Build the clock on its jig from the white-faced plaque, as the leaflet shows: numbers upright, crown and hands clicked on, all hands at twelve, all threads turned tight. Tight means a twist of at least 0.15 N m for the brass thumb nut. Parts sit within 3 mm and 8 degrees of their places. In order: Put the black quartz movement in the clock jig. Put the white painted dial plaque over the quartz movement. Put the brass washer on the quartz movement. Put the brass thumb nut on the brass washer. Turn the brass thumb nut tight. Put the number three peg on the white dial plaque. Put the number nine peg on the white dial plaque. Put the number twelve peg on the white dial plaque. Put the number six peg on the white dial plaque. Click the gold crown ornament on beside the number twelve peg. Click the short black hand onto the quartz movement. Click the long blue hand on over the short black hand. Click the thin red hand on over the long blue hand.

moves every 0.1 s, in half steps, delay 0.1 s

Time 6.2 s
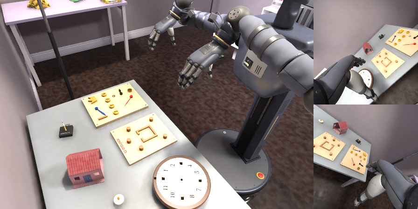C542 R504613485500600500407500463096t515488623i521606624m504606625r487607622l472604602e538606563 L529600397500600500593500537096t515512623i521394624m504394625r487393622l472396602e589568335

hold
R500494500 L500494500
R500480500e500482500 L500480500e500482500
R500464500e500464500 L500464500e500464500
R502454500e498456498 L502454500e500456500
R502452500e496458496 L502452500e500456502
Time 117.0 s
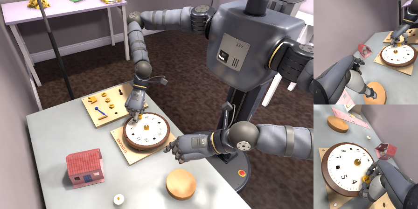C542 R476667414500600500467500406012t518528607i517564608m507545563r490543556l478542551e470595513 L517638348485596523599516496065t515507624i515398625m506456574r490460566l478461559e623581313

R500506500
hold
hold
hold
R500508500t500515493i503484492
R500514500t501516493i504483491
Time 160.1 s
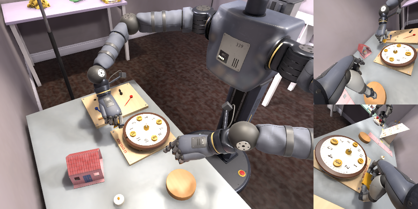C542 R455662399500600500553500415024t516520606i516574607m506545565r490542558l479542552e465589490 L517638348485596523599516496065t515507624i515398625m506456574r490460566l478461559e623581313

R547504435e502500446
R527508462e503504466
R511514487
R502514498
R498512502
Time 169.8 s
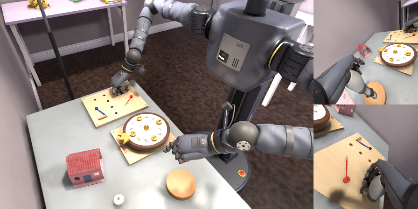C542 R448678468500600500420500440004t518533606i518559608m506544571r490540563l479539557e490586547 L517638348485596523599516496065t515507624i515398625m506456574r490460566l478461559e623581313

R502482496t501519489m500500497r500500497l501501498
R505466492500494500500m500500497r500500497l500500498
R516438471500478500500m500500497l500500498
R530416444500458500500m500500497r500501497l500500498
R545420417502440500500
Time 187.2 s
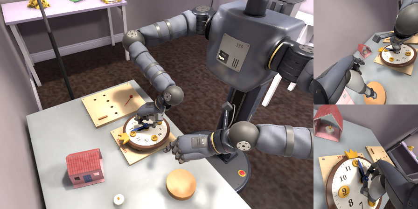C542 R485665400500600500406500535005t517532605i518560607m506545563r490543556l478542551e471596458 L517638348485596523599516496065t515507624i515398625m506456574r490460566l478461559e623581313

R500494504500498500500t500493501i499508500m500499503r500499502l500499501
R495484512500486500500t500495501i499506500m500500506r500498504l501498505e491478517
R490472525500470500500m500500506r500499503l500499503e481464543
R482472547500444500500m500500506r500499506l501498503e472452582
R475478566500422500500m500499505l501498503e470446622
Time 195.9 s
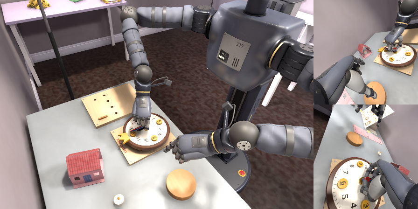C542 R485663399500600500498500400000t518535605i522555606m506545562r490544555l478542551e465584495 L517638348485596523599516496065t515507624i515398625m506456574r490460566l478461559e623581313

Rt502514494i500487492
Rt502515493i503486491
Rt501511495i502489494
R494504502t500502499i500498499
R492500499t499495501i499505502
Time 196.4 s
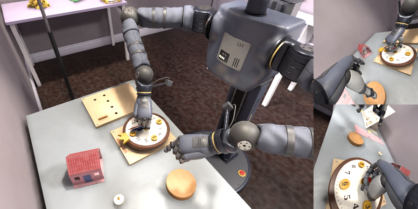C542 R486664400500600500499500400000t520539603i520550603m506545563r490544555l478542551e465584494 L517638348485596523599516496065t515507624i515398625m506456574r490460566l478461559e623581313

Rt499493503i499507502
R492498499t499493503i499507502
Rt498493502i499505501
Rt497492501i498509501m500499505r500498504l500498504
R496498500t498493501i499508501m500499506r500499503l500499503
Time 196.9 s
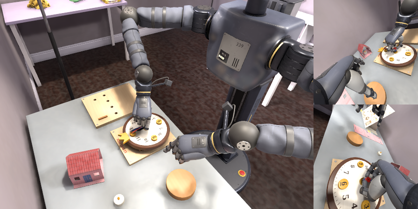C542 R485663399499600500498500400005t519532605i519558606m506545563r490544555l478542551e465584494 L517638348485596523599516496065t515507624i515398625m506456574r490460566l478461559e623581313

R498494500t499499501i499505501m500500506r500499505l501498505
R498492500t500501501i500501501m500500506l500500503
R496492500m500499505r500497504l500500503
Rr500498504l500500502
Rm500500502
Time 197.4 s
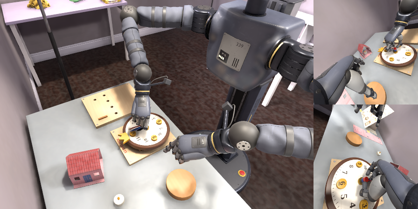C542 R484662399500600500498500400012t517528606i518566607m506544572r490541562l478540556e465583495 L517638348485596523599516496065t515507624i515398625m506456574r490460566l478461559e623581313

Rr500500502l501500501
Rr500500502l501500501
hold
Rl500499501
Rt500504500i500496500
R502498502t500505500i500495500
R502496502i500495500
Ri500495500
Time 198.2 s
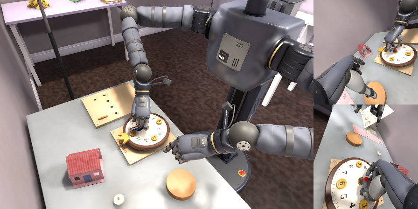C542 R484662399500600500498500400007t517531606i518563608m506544574r490540566l478539559e465583495 L517638348485596523599516496065t515507624i515398625m506456574r490460566l478461559e623581313

Ri500495500
Rt501500498i501497498
Rt501508495i502491494m500500497r500501498l501500498
Rt502516491i503486490r500500497
Rt502517491i503485490m500500497r500500497l501501497
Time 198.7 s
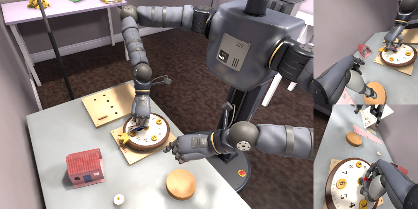C542 R484661399500600500498500400004t518532606i519559607m507544573r490540566l478539559e465582495 L517638348485596523599516496065t515507624i515398625m506456574r490460566l478461559e623581313

Rt502519490i503482489m500500497r500500497
Rm500500497r500500497l501501498
R500500500500498500500m500500497r500500497l500500498
R500500500500494500500m500500497r500500497l500500498
R502500500500482500500
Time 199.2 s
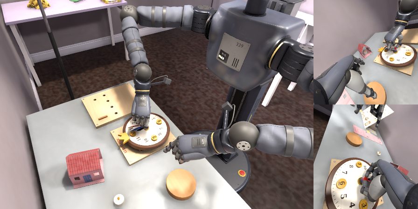C542 R484661400500600500499500400003t518533606i519559608m507544568r490540561l479540555e465582495 L517638348485596523599516496065t515507624i515398625m506456574r490460566l478461559e623581313

R502500500500474500500m500500497r500501497l500501498
R500500500500476500500e501476488
R500500500500482500500 Le500502500
R500498500500490500500m500501498r500501499l500501498
R500500500
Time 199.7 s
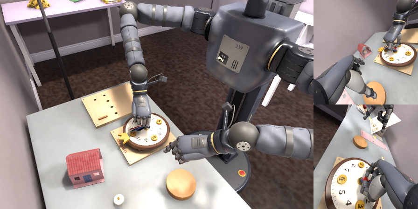C542 R485661399499600500517500402003t518533607i519559608m507544565r490541557l478541552e465577493 L517638348485596524599516496065t515507624i515398625m506456574r490460566l478461559e623582313

hold
Rr499501499
hold
hold
R500500500500496500500t503520488i504481487r500501499
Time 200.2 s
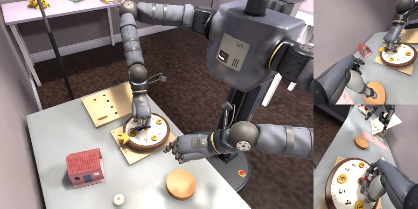C542 R485661399500600500519500402004t518533607i519559608m507545563r490542556l478542551e465577492 L517638348485596523599516496065t515507624i515398625m506456574r490460566l478461559e623581313

R500500500500494500500t503521487i504480486
R500504500
R500508500
R502512502
R500514502
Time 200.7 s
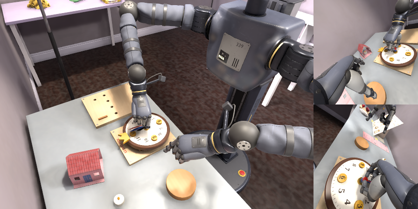C542 R484661399499600500521500402004t519533607i518559608m507545563r490543556l478542550e465577492 L517638348485596523599516496065t515507624i515398625m506456574r490460566l478461559e623581313

R500516502
hold
hold
R500510502
R500504502502498498500
R500502502502496498500
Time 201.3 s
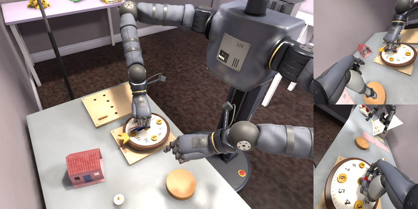C542 R485661399500600500522500402004t519533606i518559608m507545563r490543556l478542550e465577492 L517638348485596523599516496065t515507624i515398625m506456574r490460566l478461559e623581313

R500502502500494500500
R502502500500486500500
R502502500500480500500
R500504500500486500500
R500506502
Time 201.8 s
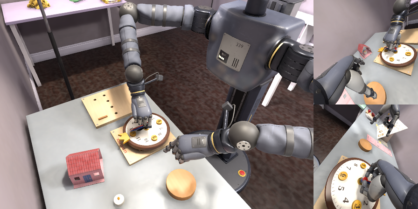C542 R485661399500600500533500405004t519533607i518559608m507545563r490543556l478542550e464578492 L517638348485596523599516496065t515507624i515398625m506456574r490460566l478461559e623581313

R500510502
R500514502
R500516504
Rt501520488
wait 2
R500518504t501521487i505479485
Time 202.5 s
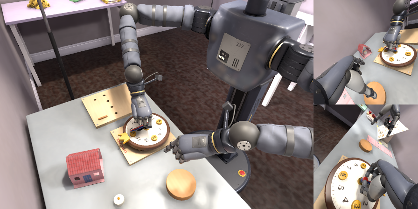C542 R485662399500600499533499406004t519533606i518559608m507545563r490543556l478542550e464579492 L517638348485596523599516496065t515507624i515398625m506456574r490460566l478461559e623581313

R500520504
R500524504
R500526504
hold
hold
R500526504t502524485i505477484
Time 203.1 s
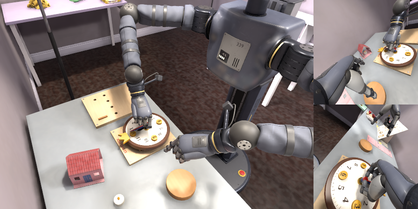C542 R485662399499600499533499406004t519533606i518559607m507545563r490543556l478542550e464580492 L517638349485596523599516496065t515507624i515398625m506456574r490460566l478461559e623581313

R500528506t502525484
R500530506i505476484
R500528506
hold
hold
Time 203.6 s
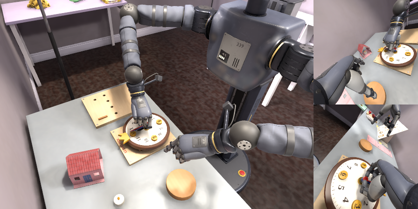C542 R484662399500600499533499406004t519533606i519559607m507545563r490543556l478542550e464580492 L517638349485596523599516496065t515507624i515398625m506456574r490460566l478461559e623581313

R500520504t501514493i502487493
R502512504t500501500i500499500
R500506502t500498500i500501500
R500500502t500497500i500502500
R500496500t500495501i500504500
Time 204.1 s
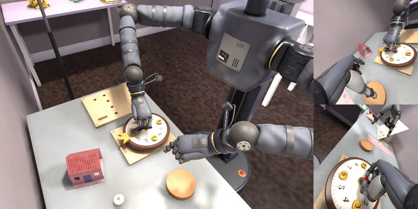C542 R485662399500600500533500406004t519533606i518560607m507545563r490543556l478542550e464580492 L517638348485596523599516496065t515507624i515398625m506456574r490460566l478461559e623581313

R500494500t499492500i499509500m500499503r500499502l500499501
R500488500t499494500m500500506r500498506l501498505
R500482502m500500506r500498506l500499504
R497486508t499500500m500500506r500498504l501498504
R495494516m500499505r500499505l501499504
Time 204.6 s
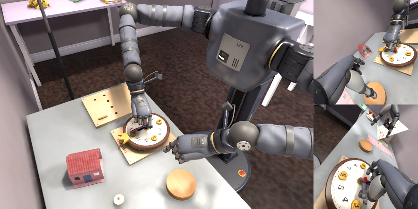C542 R485660400500600500533500406018t518524606i517569607m507544568r490541561l478540554e464579493 L517638348485596523599516496065t515507624i515398625m506456574r490460566l478461559e623581313

R492500521m500499504r500500504l501499504e502498520
R490502523r500500502e502496520
R493510515r500500501
R498518504r500500501l500500501
R500518500
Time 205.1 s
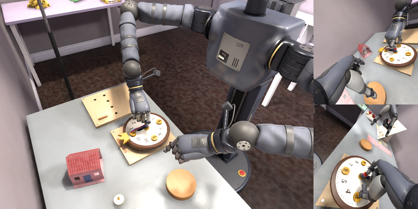C542 R483659404500600500533500406017t517525606i517570607m507543574r490540565l479539559e465578498 L517638348485596523599516496065t515507624i515398625m506456574r490460566l478461559e623581313

R500516500i500501502
R500516502i499502503
Ri499502504
Ri499503505
Ri499504505
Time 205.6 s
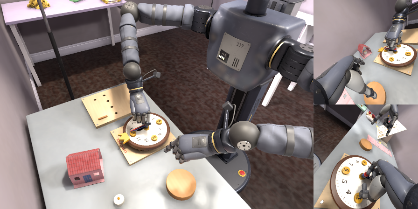C542 R483661404500600499533499406016t517525606i518567605m507543574r490540566l479539560e465580498 L517638348485596523599516496065t515507624i515398625m506456574r490460566l478461559e623581313

hold
Ri498505505
Ri498506506
R500520504
R500524504i498507506
R498528504i498508506
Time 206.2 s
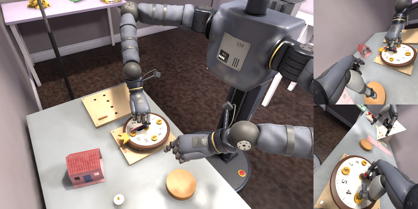C542 R483661404500600498533498406015t517525606i518567606m507543574r490540566l479539560e465580498 L517638349485596523599516496065t515507624i515398625m506456574r490460566l478461559e623581313

R498530506i498509507
hold
Ri497510508
Ri497511508
Ri497511508
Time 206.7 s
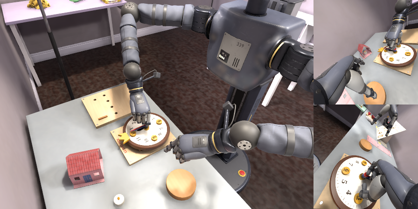C542 R483661404500600497533497406015t517525606i517567606m507543574r490540566l479539560e465580498 L517638349485596523599516496065t515507624i515398625m506456574r490460566l478461559e623581313

Ri497512508
hold
Ri497512508
R498518506
R498504506i497513508
R498494502
R498482500t499496500i497515504
R500458498t498488504i497523503e502472502
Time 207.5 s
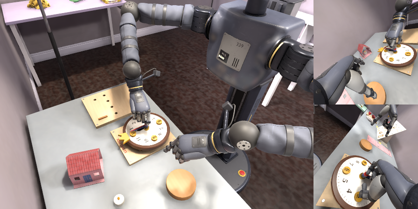C542 R483660405500600499533499406017t517525606i517570610m507543574r490540566l479539560e465579499 L517638349485596523599516496065t515507624i515398625m506456574r490460566l478461559e623581313

R500436504t498485512i499519510e505462512
R494432524502504500500t499482516i501509511
R486440547500510500500t500487513i502499508
R481448567500516500500t500491506i501496503
R478456575500518500500t501496502
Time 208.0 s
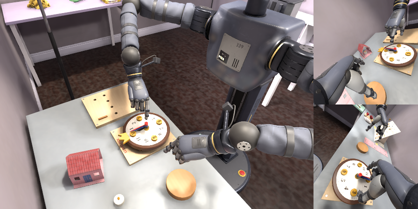C542 R481645409500600500530500405051t515503623i515596624m507543574r490540566l479539560e467572507 L517638348485596524599516496065t515507624i515398625m506456574r490460566l478461559e623581313

R484472555500512498500t500498500
R492488527500506498500
R497496508502502500500t499500500
hold
hold
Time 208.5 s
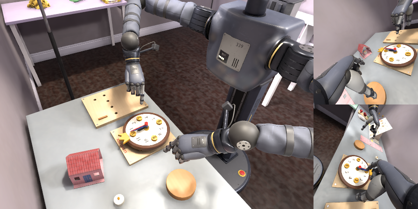C542 R478638422500600499520499402054t515499624i515594625m507543574r490540566l479539560e473572522 L517638348485596523599516496065t515507624i515398625m506456574r490460566l478461559e623581313

hold
hold
hold
hold
hold
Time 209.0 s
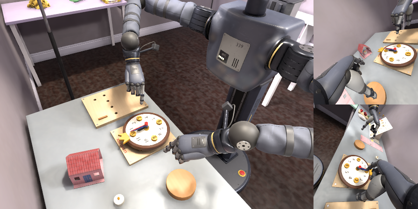C542 R478638421500600500520500402054t515499625i515594625m507543574r490540566l479539560e473571522 L517638348485596523599516496065t515507624i515398625m506456574r490460566l478461559e623581313

R500500500
hold
hold
hold
hold
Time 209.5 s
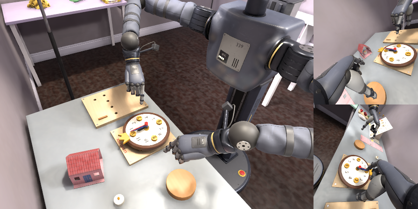C542 R478638421500600500520500402054t515500625i515594625m507543574r490540566l479539560e473571522 L517638348485596523599516496065t515507624i515398625m506456574r490460566l478461559e623581313

done
